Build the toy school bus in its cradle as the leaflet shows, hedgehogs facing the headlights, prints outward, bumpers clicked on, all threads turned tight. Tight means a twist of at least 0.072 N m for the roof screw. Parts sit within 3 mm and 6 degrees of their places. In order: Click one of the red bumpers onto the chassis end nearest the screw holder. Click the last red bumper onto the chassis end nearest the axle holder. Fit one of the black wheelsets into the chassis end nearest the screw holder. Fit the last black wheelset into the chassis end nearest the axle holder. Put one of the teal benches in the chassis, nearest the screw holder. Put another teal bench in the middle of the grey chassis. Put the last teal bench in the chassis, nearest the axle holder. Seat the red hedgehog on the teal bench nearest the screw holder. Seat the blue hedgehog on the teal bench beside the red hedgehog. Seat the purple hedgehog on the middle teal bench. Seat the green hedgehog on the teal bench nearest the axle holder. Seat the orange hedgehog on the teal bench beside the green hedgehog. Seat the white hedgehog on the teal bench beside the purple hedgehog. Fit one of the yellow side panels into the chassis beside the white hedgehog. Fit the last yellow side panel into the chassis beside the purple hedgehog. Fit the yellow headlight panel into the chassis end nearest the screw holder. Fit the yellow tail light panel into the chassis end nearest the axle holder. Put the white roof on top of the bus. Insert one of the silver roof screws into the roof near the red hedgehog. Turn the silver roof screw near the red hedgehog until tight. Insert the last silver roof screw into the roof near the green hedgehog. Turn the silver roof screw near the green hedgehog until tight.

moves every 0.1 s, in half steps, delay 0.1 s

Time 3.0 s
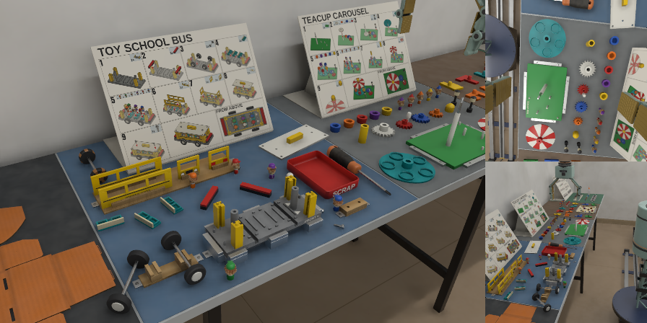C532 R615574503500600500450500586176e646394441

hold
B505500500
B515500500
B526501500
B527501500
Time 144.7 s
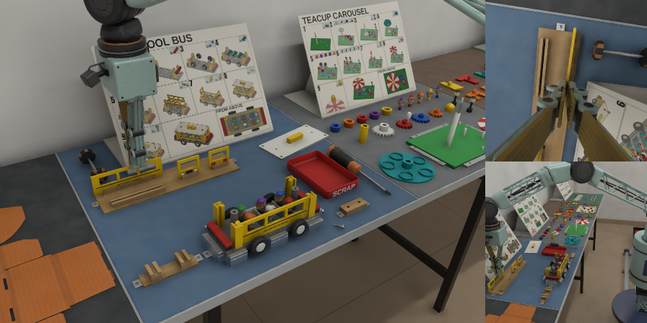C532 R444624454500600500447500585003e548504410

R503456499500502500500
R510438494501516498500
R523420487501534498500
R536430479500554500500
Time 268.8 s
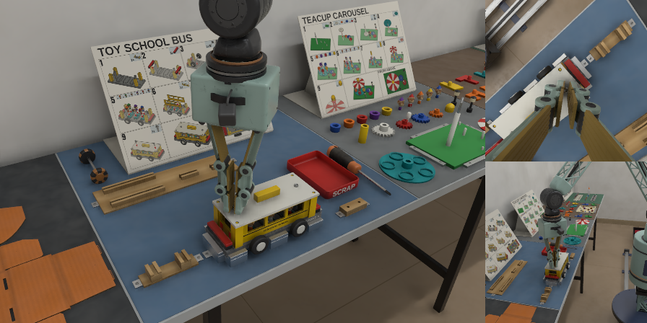C532 R498615406500600500407500537007e583452381

R500498500500584500500
R500498500500584500500
R500498500500584500500
R500498500500584500500
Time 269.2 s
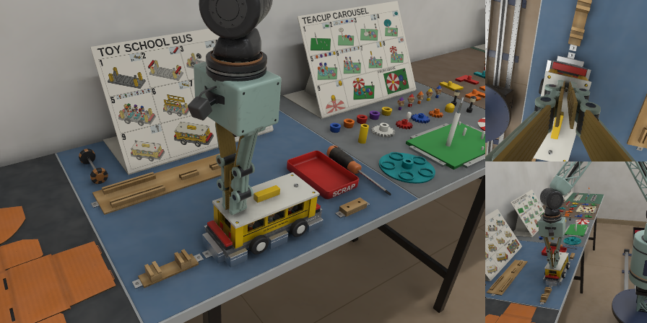C532 R498615406500600500446500584007e583452381

R501498498500584500500
R501498498500584500500
R500498500500584500500
R499498502500584500500
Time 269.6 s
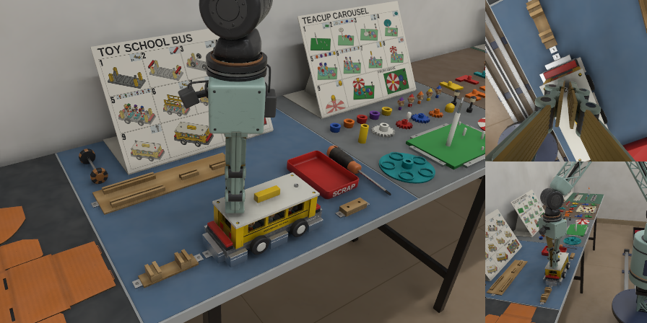C532 R498615405500600500506500600007e583452380

R500498500500584500500
R500498500500584500500
R500498500500584500500
R500498500500584500500
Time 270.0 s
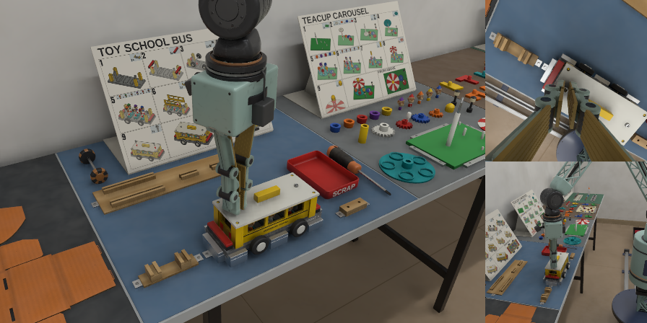C532 R498615405500600500563500577007e583452380

R502498501499584502500
R502498501499584502500
R500498500500584500500
R500500500500584500500
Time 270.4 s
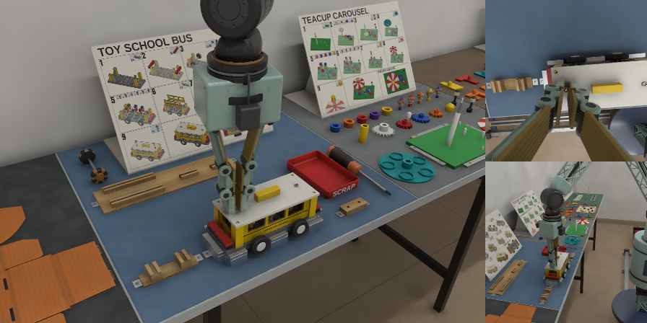C532 R498615406499600500597501525007e583452381

R500500500500584500500
R500498500500584500500
R500498500500584500500
R500498500499584502500
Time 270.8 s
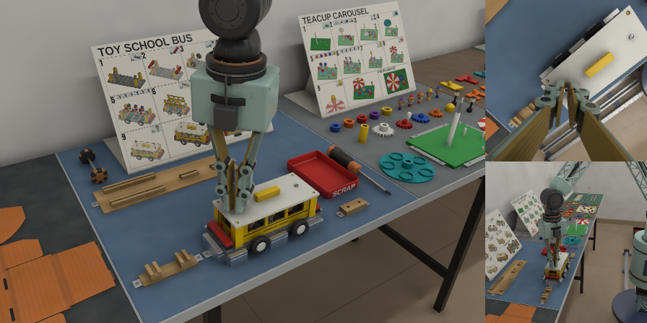C532 R498615406500600501593500464007e583452380

R500498500499584502500
R500498500500584500500
R500498500498584499500
R501498498498584499500
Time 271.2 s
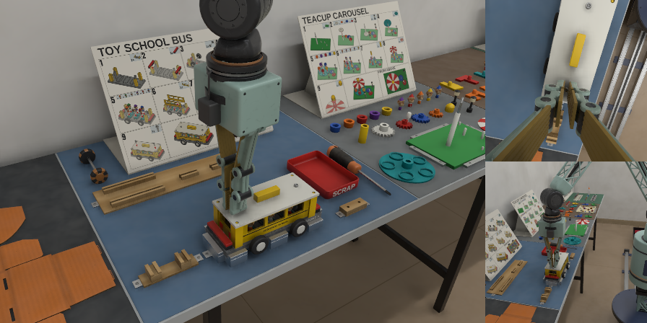C532 R498615406500600500555500416007e583452381

R501498498500584500500
R500498500500584500500
R500498500500560500500
hold
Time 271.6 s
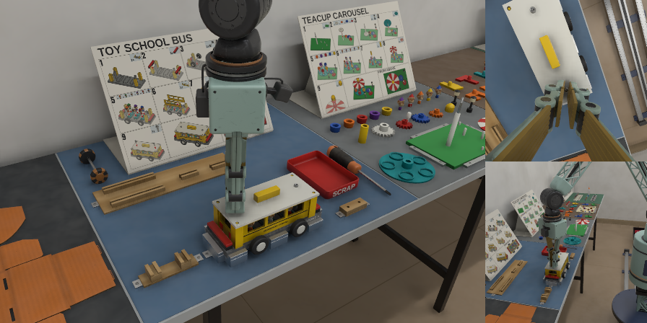C532 R498615406500600500497500400007e583452381

R500498500500504500500
R500498500
hold
R500498500500500500510
R500498500500500500505
hold
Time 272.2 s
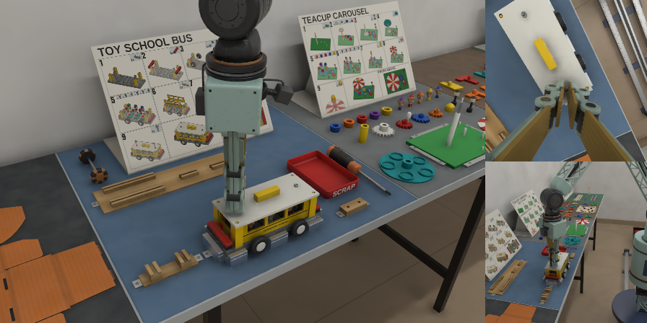C532 R498615406500600500492500400007e583452381

hold
R500500500500496500500
R500500500500468500500
R500500500500436500500
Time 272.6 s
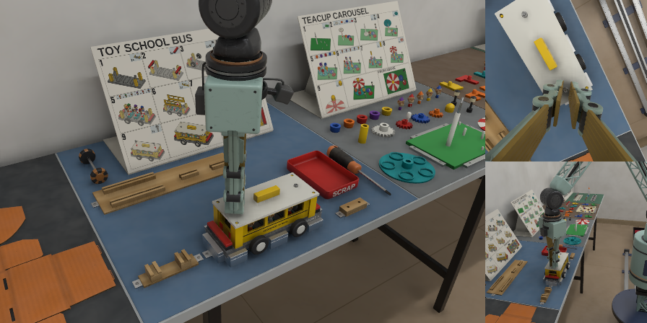C532 R498615405500600500493500400012e583452380

R500500500500420500500
R500500500500416500500
R500500500500414500500
R500500500500416500500
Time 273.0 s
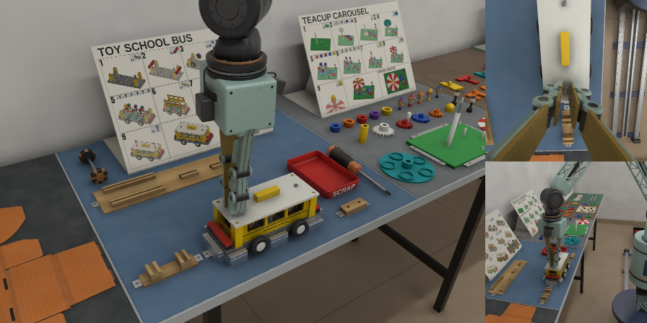C532 R498615405500600500545500411012e583452380

R500500500500416500500
R500500500500416500500
R500500500500416500500
R500500500500416500500
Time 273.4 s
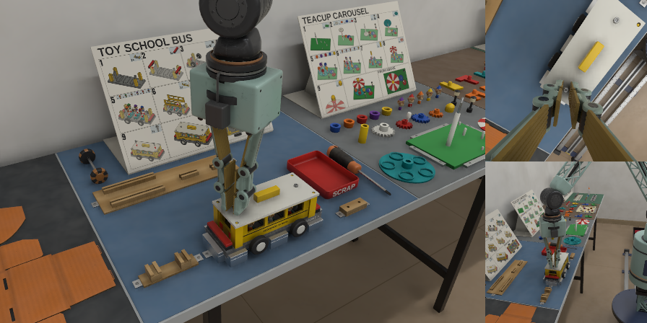C532 R498615405500600500589500454012e583452381

R500500500500416500500
R500500500500416500500
R500500500500416500500
R500500500500416500500
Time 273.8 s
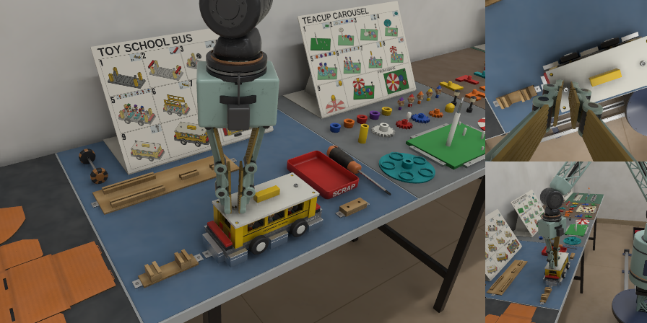C532 R498615405500600500599500515012e583452381

R500500500500416500500
R500500500500416500500
R500500500502416501500
R500500500502416501500
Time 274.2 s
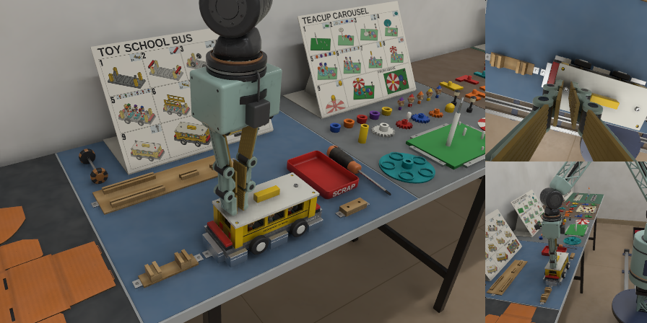C532 R498615405500600500571501570012e583452381

R500500500500416500500
R500500500500416500500
R500500500500416500500
R500500500500416500500
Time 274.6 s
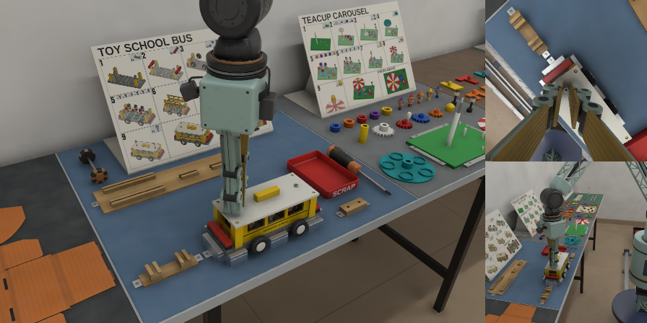C532 R498615406500600500517500599012e583452381

R500502500500416500500
R500500500502416501500
R500500500502416501500
R500500500500416500500
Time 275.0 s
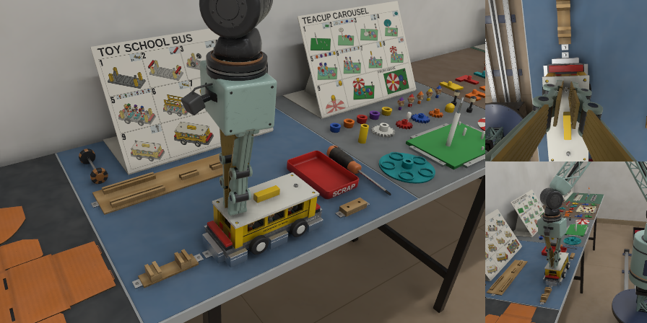C532 R498615405499600500456500590012e583452381

R500500500501416498500
R500500500500416500500
R500500500500416500500
R502500501500416500500
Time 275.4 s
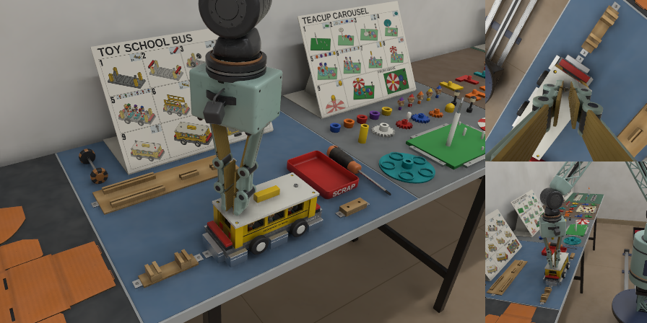C532 R498615405500600500412500547012e583452381

R500500500500416500500
R500500500500416500500
R500500500500418500500
R500500500500416500500
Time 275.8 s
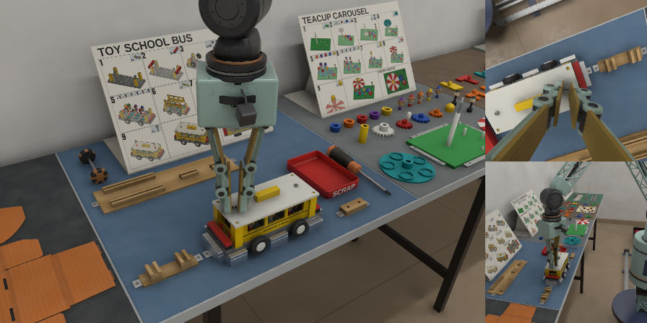C532 R498615406500600500401500486012e583452381

R500500500500416500500
R500500500500416500500
R500500500500416500500
R500500500500432500500
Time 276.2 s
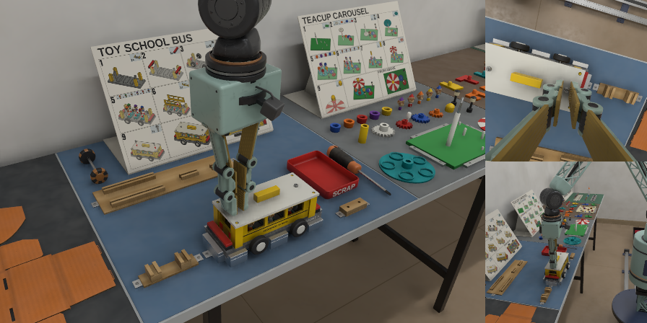C532 R498615405500600500428500431012e583452381

R500500500500464500500
hold
hold
R500500500500502500488
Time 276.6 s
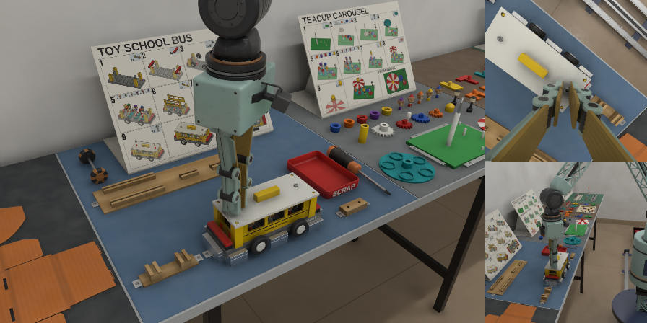C532 R498615406500600500453500412012e583452381

hold
hold
hold
R500500500499504502500
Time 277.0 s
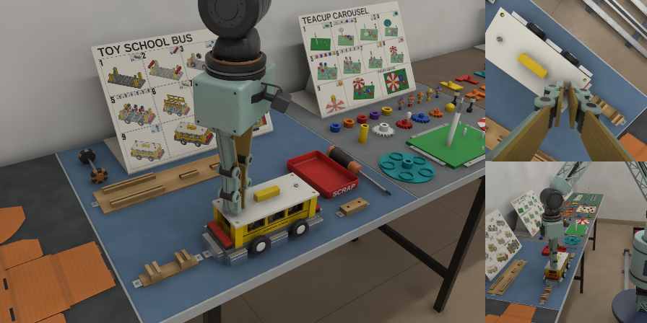C532 R498615406500600500453500412008e583452381

R500500500499532502500
R500500500500564500500
R500500500501582498500
R500500500500584500500
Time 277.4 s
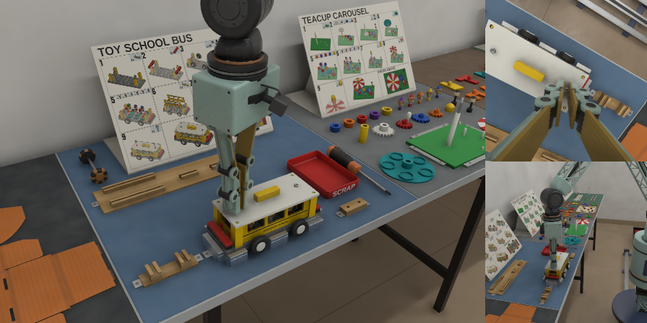C532 R498615406499600500434500425007e583452381

R500500500500584500500
R500500500500584500500
R500500500500584500500
R500500500500584500500
